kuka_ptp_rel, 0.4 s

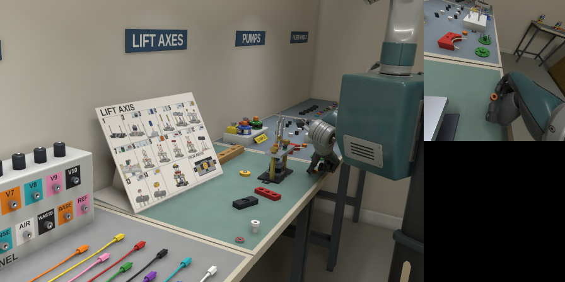R joints 98 43 -133 130 -130 96 7, 421 -215 2, 34 4 -94, 9 -100 -1, 15, tips 17 25 106, 17 68 108, 7 44 74, -10 40 66, -21 39 60. Torso joints 694. Base. Camera -512 930 504, 78 -57 -27, -58 -81 5

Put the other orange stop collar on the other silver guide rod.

PTP_REL {A1 -0.49, A2 -0.31, A3 -0.10, A4 -0.66, A5 -0.31, A6 -0.35, A7 0.05}
